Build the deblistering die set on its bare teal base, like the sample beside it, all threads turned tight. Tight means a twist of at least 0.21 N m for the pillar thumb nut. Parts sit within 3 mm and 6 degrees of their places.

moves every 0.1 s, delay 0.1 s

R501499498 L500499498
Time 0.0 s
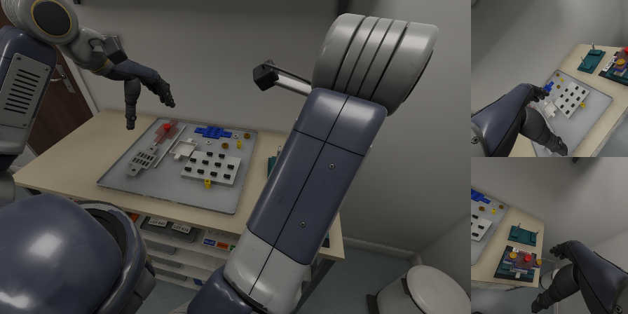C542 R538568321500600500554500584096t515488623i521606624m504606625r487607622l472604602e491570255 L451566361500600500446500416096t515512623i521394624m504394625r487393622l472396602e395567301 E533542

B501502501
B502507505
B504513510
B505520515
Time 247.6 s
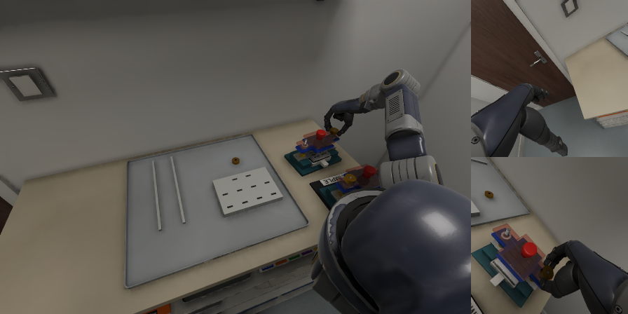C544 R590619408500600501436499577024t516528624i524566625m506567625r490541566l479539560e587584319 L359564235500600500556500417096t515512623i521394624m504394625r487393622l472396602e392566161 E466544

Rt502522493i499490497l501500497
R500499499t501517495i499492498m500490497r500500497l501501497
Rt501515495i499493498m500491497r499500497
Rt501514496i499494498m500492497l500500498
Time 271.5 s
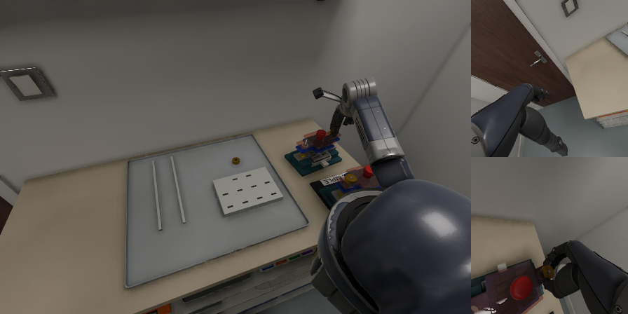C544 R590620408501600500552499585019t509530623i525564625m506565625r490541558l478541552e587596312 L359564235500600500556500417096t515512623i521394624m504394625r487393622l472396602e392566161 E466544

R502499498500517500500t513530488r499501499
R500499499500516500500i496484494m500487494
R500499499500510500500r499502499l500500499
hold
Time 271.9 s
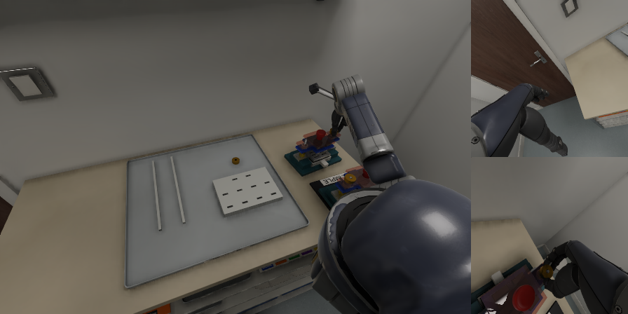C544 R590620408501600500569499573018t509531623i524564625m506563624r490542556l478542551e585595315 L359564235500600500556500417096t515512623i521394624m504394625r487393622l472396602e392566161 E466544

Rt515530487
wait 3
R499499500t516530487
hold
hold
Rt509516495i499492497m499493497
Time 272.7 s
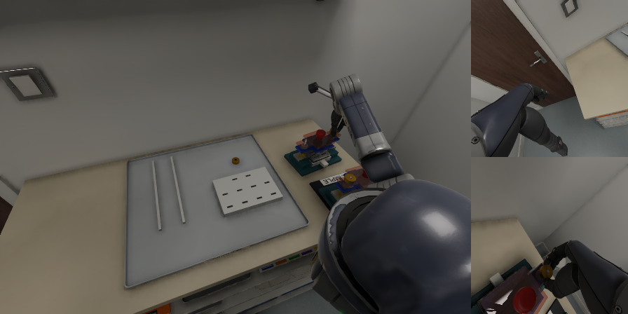C544 R590620408501600500569499573019t509531623i524565625m507564624r490543556l478542551e584595316 L359564236500600500556500417096t515512623i521394624m504394625r487393622l472396602e392566161 E466544

Rt499500500i500499500m500499500
Rt500498500i500501500m500501500
Rt501497500i499503500m500503500
R499499499t502497500i500504500m500504500
Rt503494500i500506500m500505500r500499502l500499501
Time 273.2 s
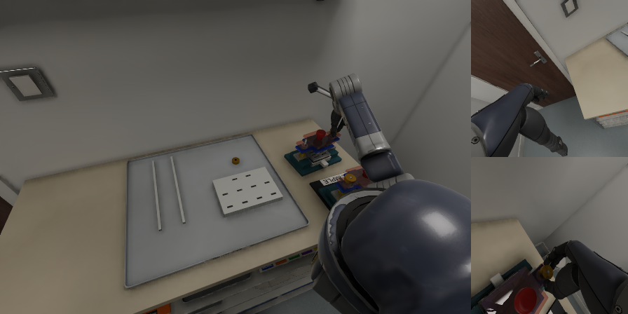C544 R590620409501600500569499572026t509527623i524568625m507568624r490543556l478542551e584595316 L359564236500600500556500417096t515512623i521394624m504394625r487393622l472396602e392566161 E466544

Rt505495501i500504501m500505501r501497503l501498505
Ri500501501m500502501r500499505l501499504
Rt504499501i500499500r500499503l501498504
Rr500501505l501499504
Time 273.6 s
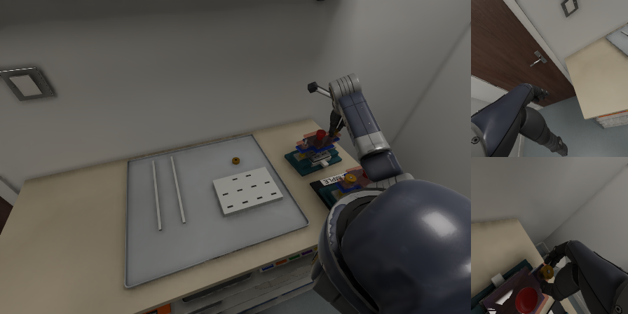C544 R590620409501600500569499572033t513522624i524570626m507571625r490541560l478540555e584595316 L359564235500600500556500417096t515512623i521394624m504394625r487393622l472396602e392566161 E466544

Rr500499505l500499504
Ri500501500r500499505l500501503
Rl500500502
R501499498
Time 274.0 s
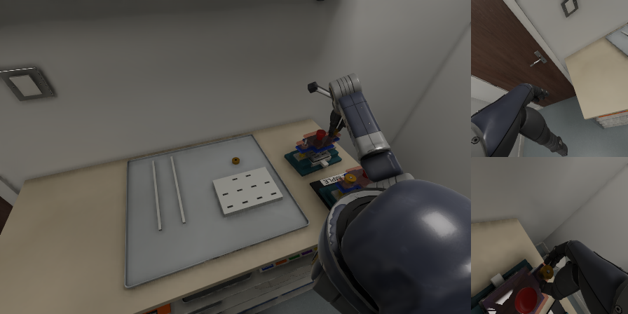C544 R590620409501600500569499572033t514523624i524570625m507570625r490540566l478539559e584595316 L359564235500600500556500417096t515512623i521394624m504394625r487393622l472396602e392566161 E466544

hold
R501500499
hold
hold
R500499499500479500500e510500490
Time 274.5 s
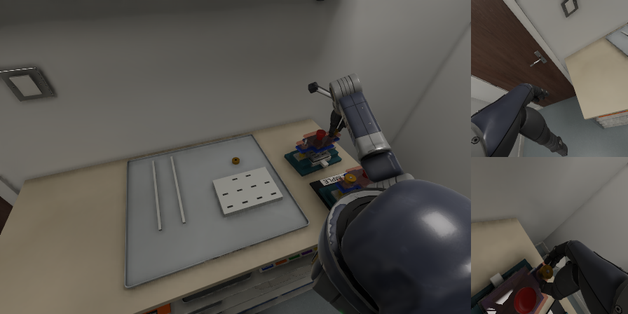C544 R590620408501600500569499572033t514523624i524571625m507570625r490540566l478539560e584595316 L359564235500600500556500417096t515512623i521394624m504394625r487393622l472396602e392566161 E466544

R500499499499459500500
R502499498500452500500
R502499499501456501500
hold
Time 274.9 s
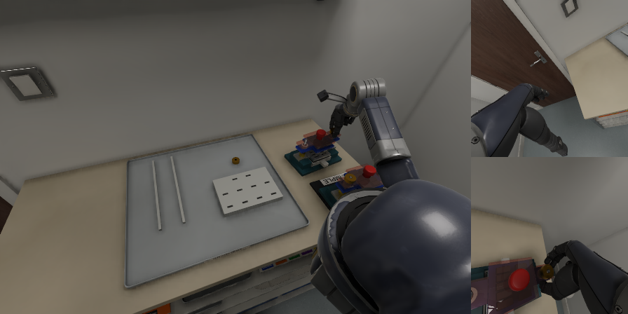C544 R590620408500600500513500599033t514523624i524571625m507570625r490540566l478539560e589595310 L359564235500600500556500417096t515512623i521394624m504394625r487393622l472396602e392566161 E466544

R500498500501500500500
hold
R500499498500503500500
hold
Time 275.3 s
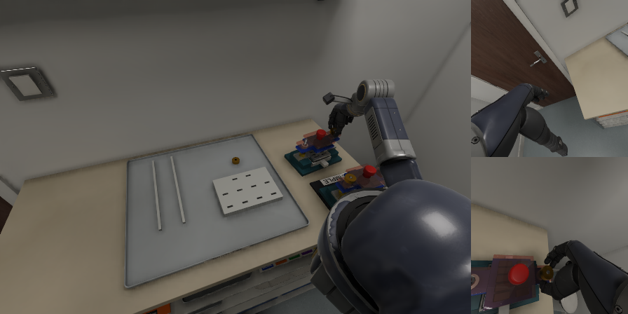C544 R590619408501600500513500599033t514523624i524571625m507570625r490540566l478539560e589595310 L359564236500600500556500417096t515512623i521394624m504394625r487393622l472396602e392566161 E466544

hold
Rt501504500i500496500m500495500
Rt501505500i500495500
Rt500505500i500495500m500494500
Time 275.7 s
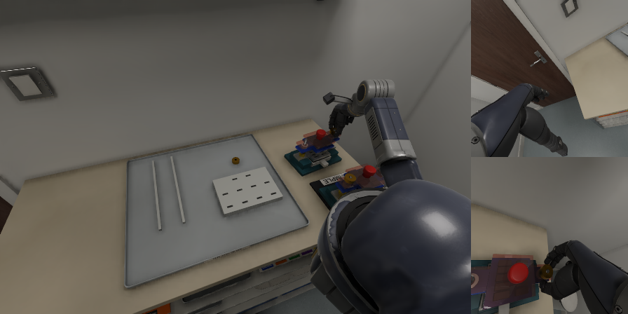C544 R590619408501600500513500599027t515525624i524568625m507567626r490540566l478539560e589595310 L359564236500600500556500417096t515512623i521394624m504394625r487393622l472396602e392566161 E466544

Rt500504500m500499500
Rt500501500i500499500m500498500
Rt501513496i499493498m499493497r500501499l501501499
Rt503526491i498486496m499486494r500500497l501500497
R500500499500501500500t504535485i497481493m499481491
R500499499500507500500t504533486r500500497l501500497e501498500
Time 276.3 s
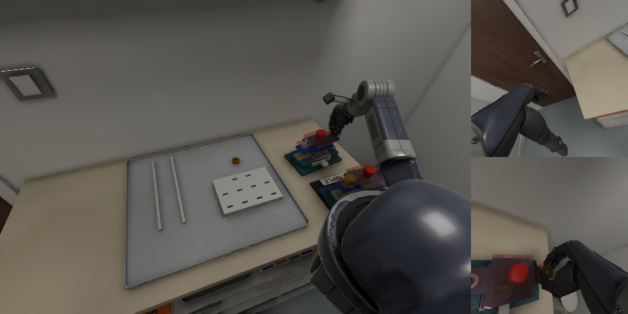C544 R590619408500600500514500599021t515529624i524565625m506565625r490540564l479539558e589595309 L359564235500600500556500417096t515512623i521394624m504394625r487393622l472396602e392566161 E466544

R500499499500513500500t504534485i497482494m499482492r500500497l501500497
R500499499501516500500r500500497
R501499499501517500500r500500497l500500498
R501499499500517500500r500500497l500500498
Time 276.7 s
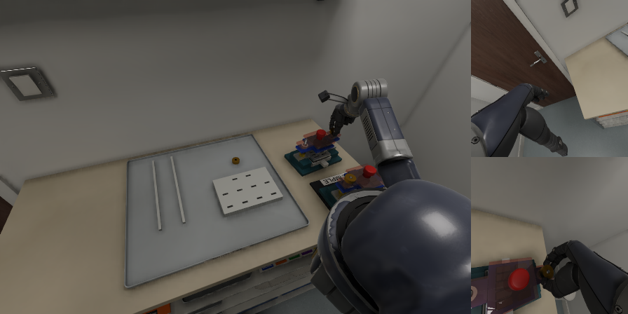C544 R590620408500600501532499595019t512530624i525564625m505565625r490540561l479539555e589596310 L359564236500600500556500417096t515512623i521394624m504394625r487393622l472396602e392566161 E466544

R501499499500517500500
R502499499500517500500t511533486m500482492r500501498l500501498
R502499498499517500500
R502499498499517500500t515533486r500501498e496494509
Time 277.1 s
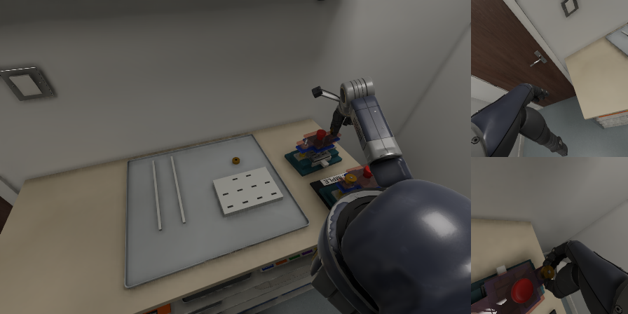C544 R590620409500600501554499584018t507531623i525563625m506565625r490540558l479540552e586595313 L359564235500600500556500417096t515512623i521394624m504394625r487393622l472396602e392566161 E466544

R502499498500516500500
R500498498500510499500t515533485i496483493r499501499l500501499
hold
R500499499t516533485r499502499
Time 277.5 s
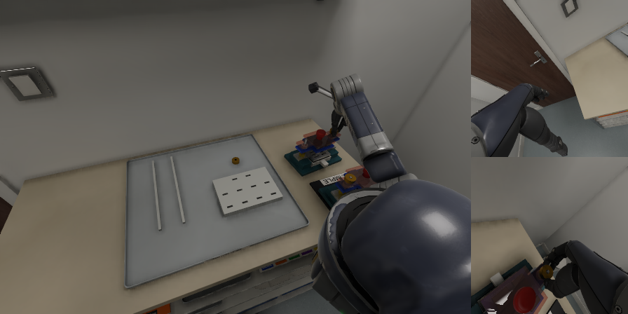C544 R590620408501600500568499573017t508531623i524563625m506563625r490541557l478541551e585594315 L359564235500600500556500417096t515512623i521394624m504394625r487393622l472396602e392566161 E466544

hold
R500498499500501501500t514526490i497487495m499488494
Rt505509498i499495499m500496499r500499500
R500499499t500499500i500501500m500501500
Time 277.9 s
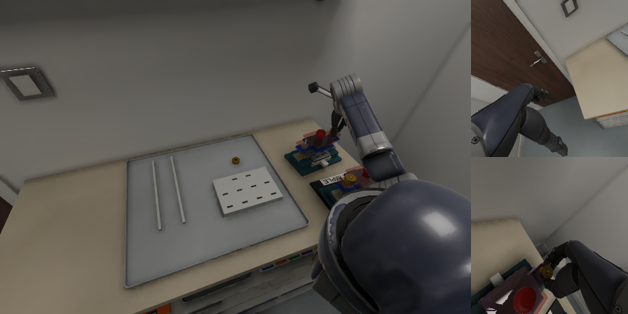C544 R590620408500600500569500573018t508531623i524564625m506563625r490542556l478541551e585594315 L359564235500600500556500417096t515512623i521394624m504394625r487393622l472396602e392566161 E466544

Rt500498500i500502500m500502500
Rt500497500i500503500m500503500
Rt501496500i500504500m500504500
Rt504493501i500506500m500506500r500498503l500499504
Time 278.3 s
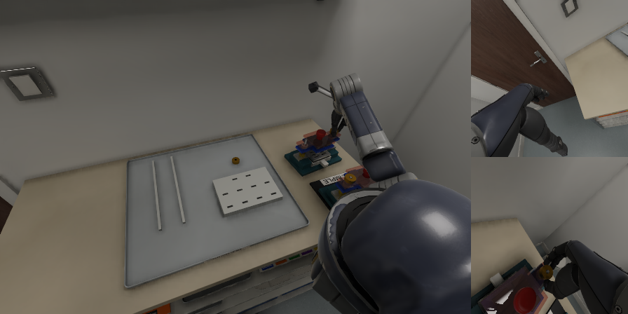C544 R590619408500600500569500572025t508527623i524567625m506567625r490541556l478541551e585594316 L359564235500600500556500417096t515512623i521394624m504394625r487393622l472396602e392566161 E466544

Rt505495501i499503500m500504500r500499506l500499503
Rt505498501m500502500l500500505
Rt504500500r500500503l500500503
Rr500500502l500500503
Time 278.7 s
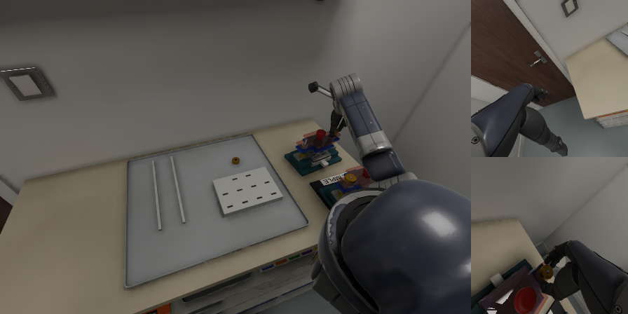C544 R590619408500600500569500572033t513523624i524570625m506571625r490540562l478541556e585594316 L359564235500600500556500417096t515512623i521394624m504394625r487393622l472396602e392566161 E466544

R500498499t502497500i500503500m500503500r500500502
R500491499500499500500l501500502
R499482499500498500500r500500502
R492474498500494500500r500500502
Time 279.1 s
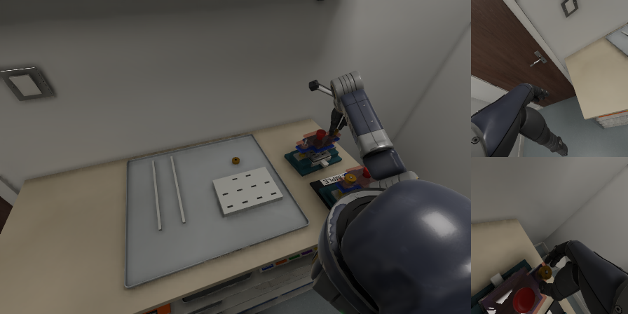C544 R590616408500600500568500573038t515520624i524573625m506573625r490540564l478540558e585593316 L359564235500600500556500417096t515512623i521394624m504394625r487393622l472396602e392566161 E466544

R483470496500490500500r500500502l500499501
R472476495500486500500e502493502
R464485494500483500500e501497501
R460494493500482500500
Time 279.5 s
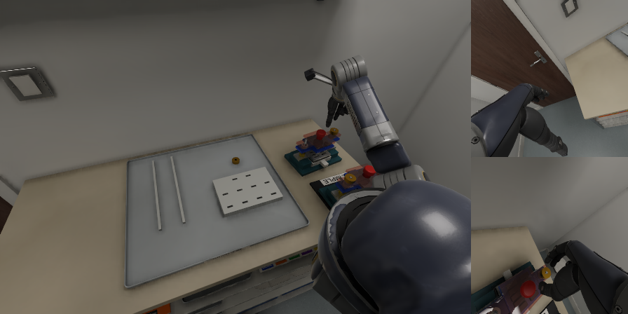C544 R576606407501600500549499587039t515520624i524573625m506574625r490540566l478539559e586590317 L359564236500600500556500417096t515512623i521394624m504394625r487393622l472396602e392566161 E466544

R459500493500482500500
R458503494500482500500
R459505494500482500500
R460507493500482501500e495506501
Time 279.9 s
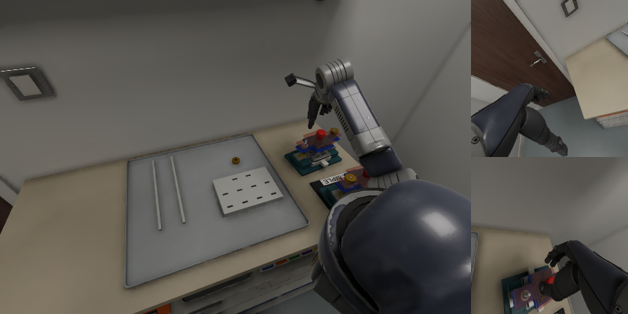C544 R560607405501600500527499596039t515520624i524573625m506574625r490540566l478539559e584594317 L359564236500600500556500417096t515512623i521394624m504394625r487393622l472396602e392566161 E466544

R459509493500482501500
R460511494500482500500
R460512494500482500500
R460512494500482501500
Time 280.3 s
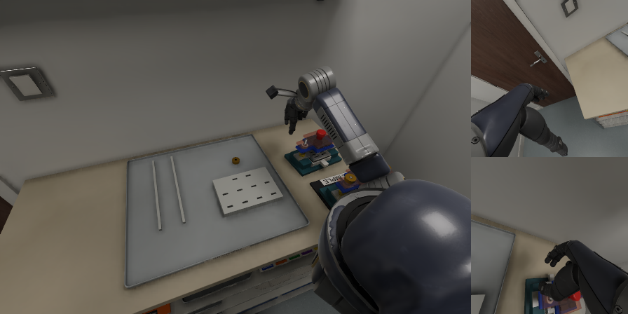C544 R542612402501600501500499600039t515520624i524573625m506574625r490540566l478539559e581597318 L359564235500600500556500417096t515512623i521394624m504394625r487393622l472396602e392566161 E466544

R460513494500482501500e492506503
R461515493500482500500
R461516493500483500500
R461517494500483500500
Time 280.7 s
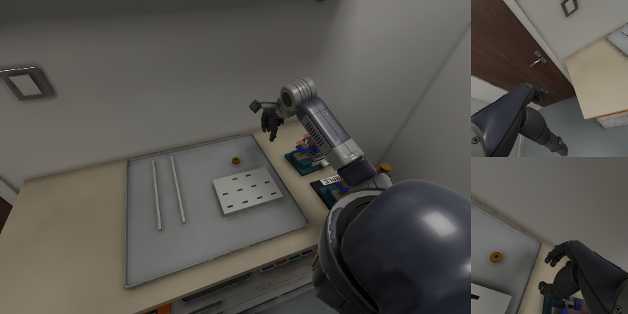C544 R522619399501600500470500595039t515520624i524573625m506574625r490540566l478539559e576600319 L359564235500600500556500417096t515512623i521394624m504394625r487393622l472396602e392566161 E466544

R461519494500482501500
R462520494500482501500
R464523494500483500500e488504505
R468525495500484500500
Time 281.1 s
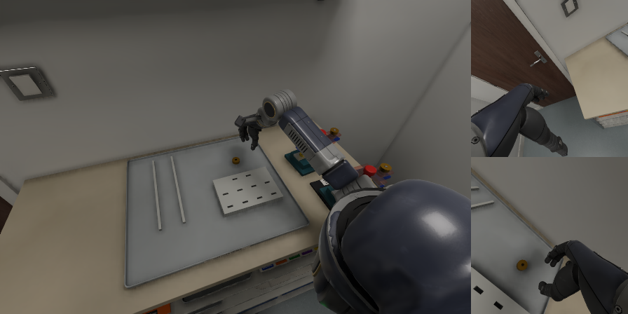C544 R508628397501600500448500586039t515520624i524573625m506574625r490540566l478539559e571603321 L359564235500600500556500417096t515512623i521394624m504394625r487393622l472396602e392566161 E466544

R474525496500486501500
R485522497500491501500
R495517498
R500510499
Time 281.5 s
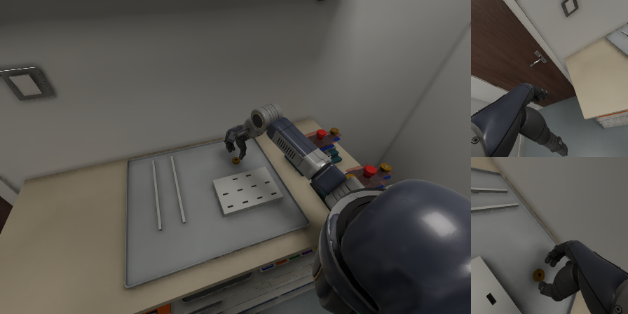C544 R500637396500600500437500577039t515520624i524573625m506574625r490540566l478539559e567606321 L359564235500600500556500417096t515512623i521394624m504394625r487393622l472396602e393566161 E466544

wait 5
R501499500
hold
hold
hold
R501508499500499500500
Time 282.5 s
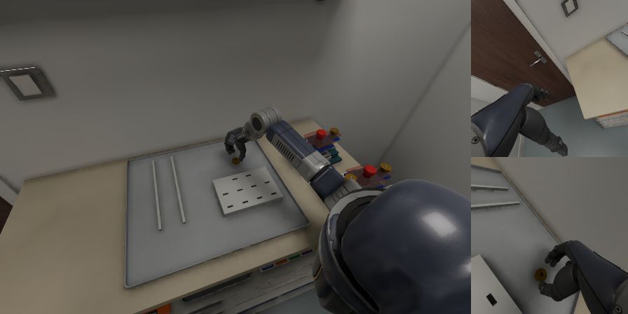C544 R500638397500600500437500578039t515520624i524573625m506574625r490540566l478539559e567607321 L359564235500600500556500417096t515512623i521394624m504394625r487393622l472396602e393566161 E466544

R500515499
R500517500
R500513500t500504500i500496500m500496500
R501507499t500512500i500489500m500488500
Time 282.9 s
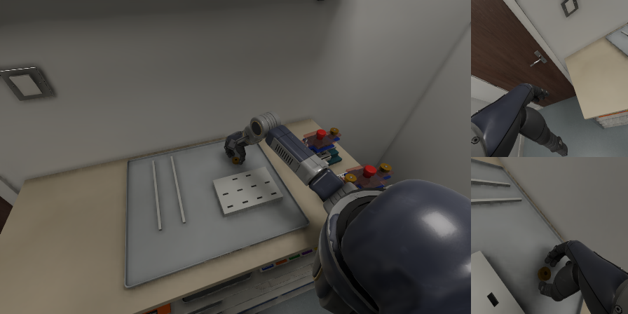C544 R500645397500600500436500577038t515521624i524573625m506573625r490540566l478539559e566609319 L359564235500600500556500417096t515512623i521394624m504394625r487393622l472396602e393566161 E466544

Ri500489500
Rt500502500i500499500m500499500l501500500
Rt500505498i500500499m500499498r500500498l501500499
Rt501510497i499498499m500497498r500500497l501500497
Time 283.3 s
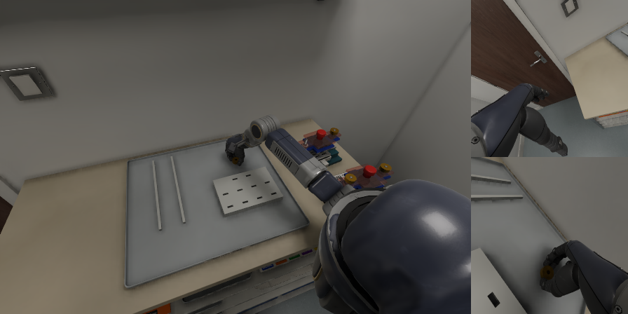C544 R500645396500600500436500577025t515527624i524567625m507567625r490540566l479539559e566609319 L359564235500600500556500417096t515512623i521394624m504394625r487393622l472396602e393566161 E466544

R501499500i499496499
R501495500i499495499m499494498r500500497
R501491499t500505499i500496499m499495498r500500497l501500498
R500489499l501501498e503493504
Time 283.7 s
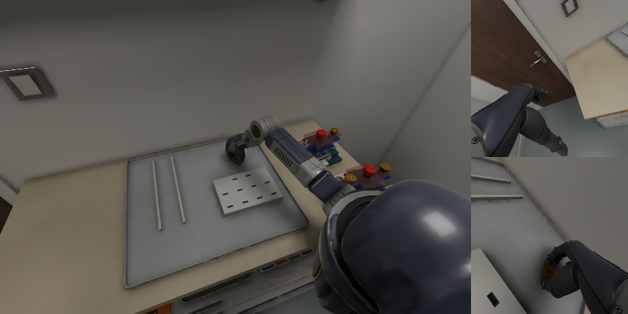C544 R500644396500600500436500577022t515529624i523566625m506566625r490540562l479539556e566609319 L359564235500600500556500417096t515512623i521394624m504394625r487393622l472396602e393566161 E466544

R501489499i500497499m500496499r500500497l500501498
R501492500t500507498r500501497l500500498
Rt500509498i499497499m500495499l500500498
Rt500510497i499496499r500501498l500501498
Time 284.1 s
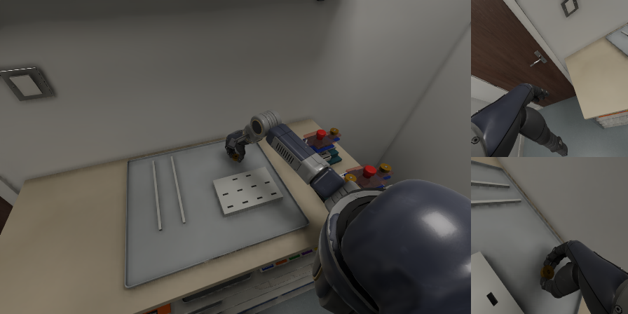C544 R500641397500600500436500577022t515528624i524565625m506566625r490540559l479540554e567607320 L359564235500600500556500417096t515512623i521394624m504394625r487393622l472396602e393566161 E466544

Rr500501498l500501498
R501498499t500510498m500494498
R505492499500498500500r500501499l500501499
R511485499500496500500
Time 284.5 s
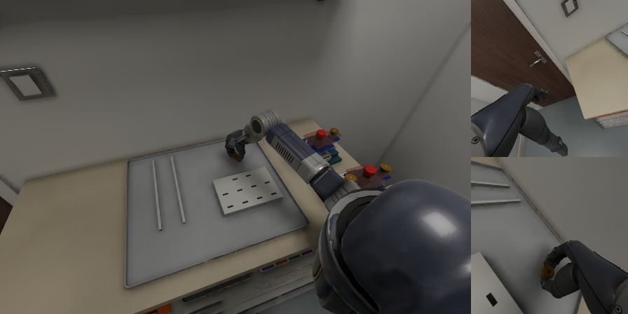C544 R500641396500600500436500577022t515529624i523565625m506566625r490541557l478541552e568607320 L359564235500600500556500417096t515512623i521394624m504394625r487393622l472396602e393566161 E466544

R522478499500493500500
R532475499500490500500r499501499
R540474499500488500500
R545474499500487500500
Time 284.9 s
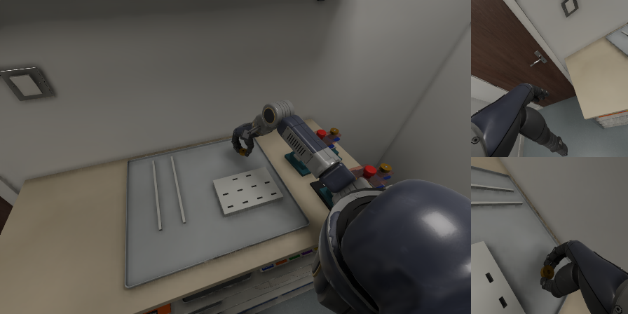C544 R511631396500600500427500568022t515529624i523565625m506566625r490542556l478542551e574603319 L359564235500600500556500417096t515512623i521394624m504394625r487393622l472396602e393566161 E466544

R548474499500486500500
R548476499500485500500e518481499
R548477499500485500500e516480500
R548478499500486500500e513480502
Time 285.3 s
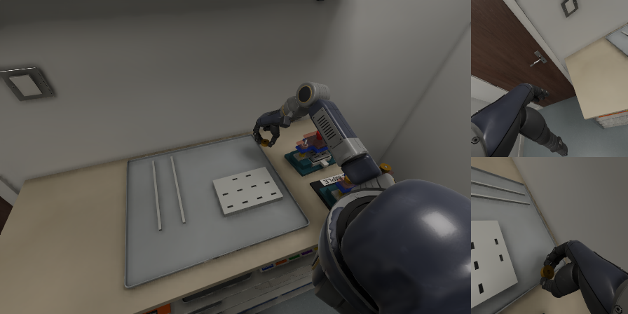C544 R531621396500600501414500551022t515529624i523565625m506566625r490542556l478542551e582595318 L359564235500600500556500417096t515512623i521394624m504394625r487393622l472396602e392566161 E466544

R549480498500486500500e511479503
R548483498500486500500e509477505
R543487499500487500500
R536492499500490499500
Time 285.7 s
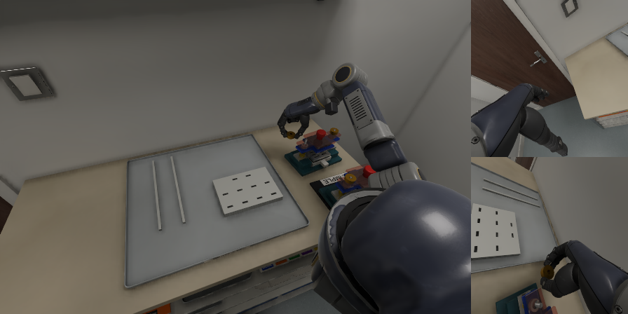C544 R554612396499600501405499530022t515529624i523565625m506566625r490542556l478542551e586586320 L359564235500600500556500417096t515512623i521394624m504394625r487393622l472396602e392566161 E466544

R523500499500493499500
R512506499500496500500
R504505499
R501502499
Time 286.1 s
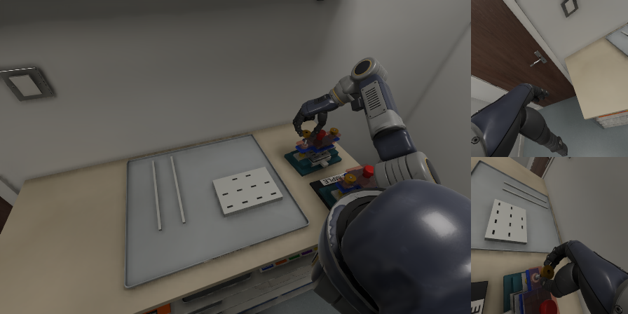C544 R561613396499600501403499523022t515529624i523565625m506566625r490542556l478542551e586584320 L359564235500600500556500417096t515512623i521394624m504394625r487393622l472396602e392566161 E466544

R500500499500500499500
hold
hold
hold
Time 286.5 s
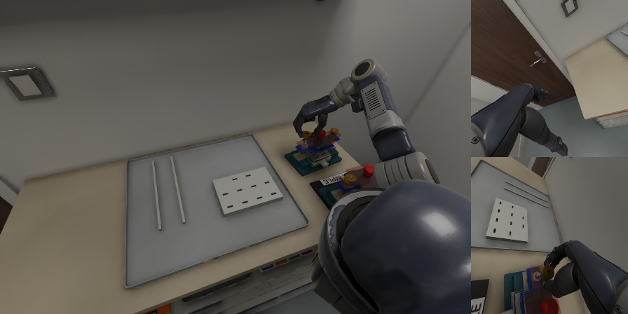C544 R561614396500600500403500523022t515529624i523565625m506566625r490542556l478542551e586584321 L359564235500600500556500417096t515512623i521394624m504394625r487393622l472396602e392566161 E466544

R502502497
R503504495
R502506496
R500507498
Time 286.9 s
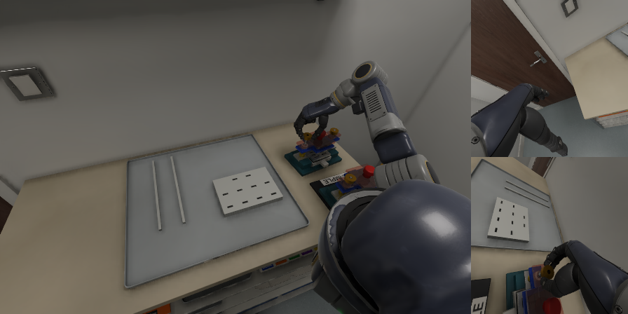C544 R561615395500600500403500523022t515529624i523565625m506566625r490542556l478542551e586586319 L359564235500600500556500417096t515512623i521394624m504394625r487393622l472396602e392566161 E466544

R500508499499500500500
R500507499
R500504499
hold
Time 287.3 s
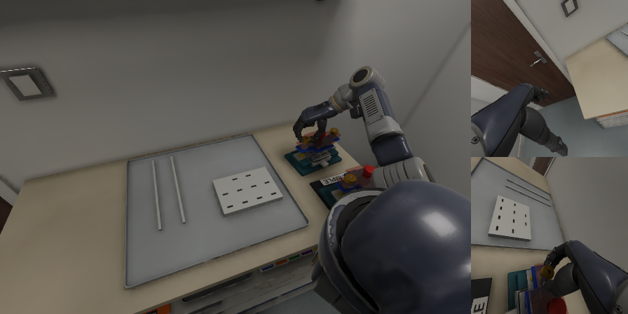C544 R561618395500600500403500523022t515529624i523565625m506566625r490542556l478542551e586587319 L359564235500600500556500417096t515512623i521394624m504394625r487393622l472396602e392566161 E466544

hold
Rt500511497i500495499m500493498r500501500
R500500500501504500500
R500500500501523500500t500512497
R501500499500543500500e515524468
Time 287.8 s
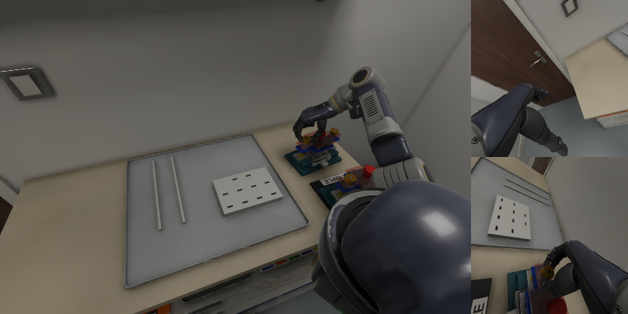C544 R561618395500600500407500537022t515529624i524564625m506566625r490543556l478542551e587590316 L359564235500600500556500417096t515512623i521394624m504394625r487393622l472396602e392566161 E466544

R501500499500552500500
R501500499501553500500t501510497i499496499
R501500500501553500500t501509497i499497499m500494497e495525482
R501500500500553500500t501508498m500494498
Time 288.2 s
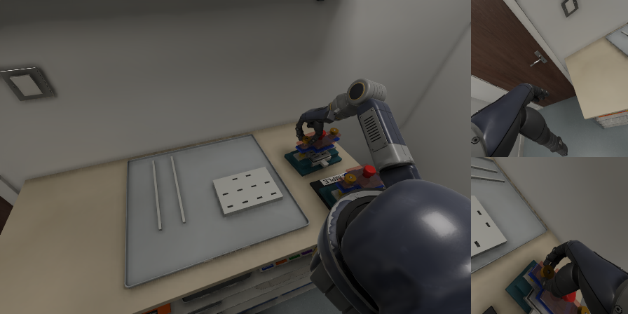C544 R561618395501600500451500587021t514529624i524565625m506567625r490543556l478542551e590600305 L359564236500600500556500417096t515512623i521394624m504394625r487393622l472396602e392566161 E466544

R501500500500554501500
R502500499500555500500t501512497i499495499m499493498
R502500499500556500500t502514496i499494499m499492497
R502500499500556500500e481492530
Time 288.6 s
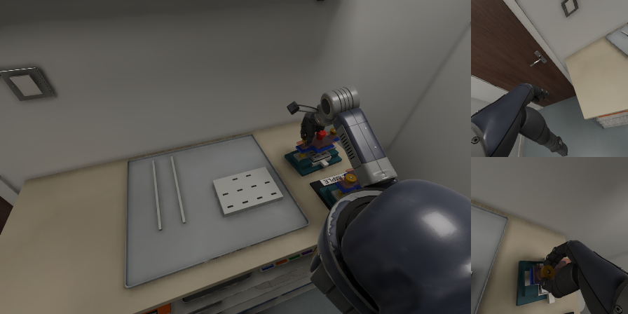C544 R561619395500600500530500596022t515529624i524565625m506567625r490543556l478542551e583604309 L359564236500600500556500417096t515512623i521394624m504394625r487393622l472396602e392566161 E466544

R502500499500556500500t501512497
R502500499500554499500t500510498i499495499m500493498e473486536
R502500499500537499500t500504499i499498499m500497499
Rt499500500i500501500m500501500
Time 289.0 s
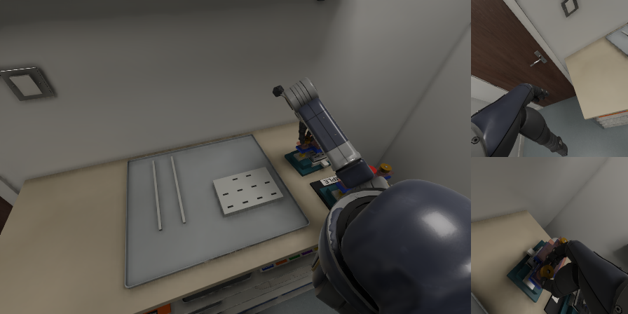C544 R561618395501600500590499543022t516529624i524565625m506566625r490543556l478542551e574599322 L359564235500600500556500417096t515512623i521394624m504394625r487393622l472396602e393566161 E466544

R502500498499485500500t500499500i500503500m500503500
R503500498499459501500t500498500i500504500m500504500
R502500498500446501500t499498499e530510465
R501499499501443500500i500502500
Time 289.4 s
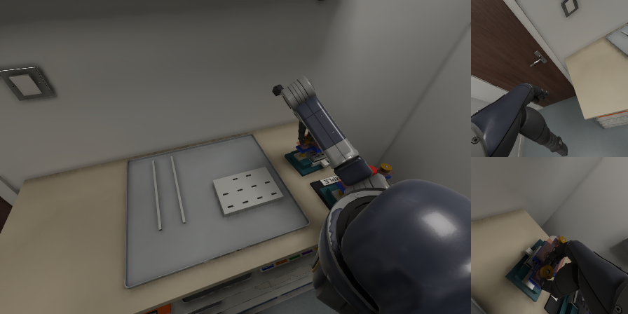C544 R562619395500600499570500572028t516526625i524568625m506569625r490543556l478542551e581602313 L359564235500600500556500417096t515512623i521394624m504394625r487393622l472396602e393566161 E466544

R500499500501443500500t499498500r500499501l500499501
R499499500501443501500i500501500r500499502e518498477
R499498500501444501500r500500503l500500502
R500497499501445501500r500500504l500500503
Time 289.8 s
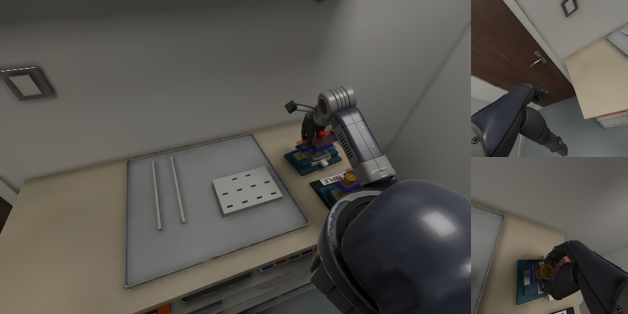C544 R561619395501600499494501600031t515524624i524570625m506570625r490542557l478541552e589601304 L359564236500600500556500417096t515512623i521394624m504394625r487393622l472396602e392566161 E466544

R501498499501445501500r500499503l500499503
R501498500502445501500t500499500r500497504l501498505
R500498500501445501500r500498504l501498504
R500499500501445501500t500502500i500499500m500499500r500499505l501499504
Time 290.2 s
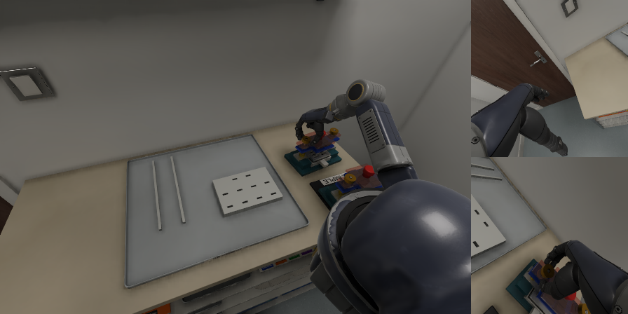C544 R561619395501600499417501555032t515523624i524570625m506570625r490540563l478539557e588593312 L359564236500600500556500417096t515512623i521394624m504394625r487393622l472396602e392566161 E466544

R500498500501461501500t500505500i500496500m500495500
R500499499501484501500
Rt500499500i500496500m500495500
R501500498500501500500t500504499i500499500m500499499
